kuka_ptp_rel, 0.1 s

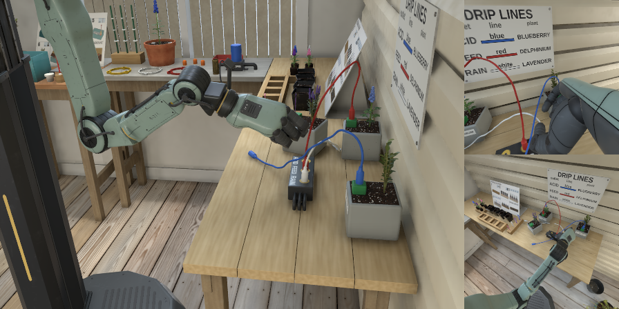R joints 35 3 121 21 -67 30, 602 -211 972, 59 35 -72, 63 -77 14, 15, tips 22 33 129, 23 80 131, 8 53 90, -13 48 79. Torso joints 640. Base. Camera 384 -1158 1385, 7 90 -43, 99 -10 -5

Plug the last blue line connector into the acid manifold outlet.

PTP_REL {A1 -0.70, A2 -1.03, A3 0.28, A4 2.94, A5 -1.59, A6 -4.74}
GRIP(15.1)
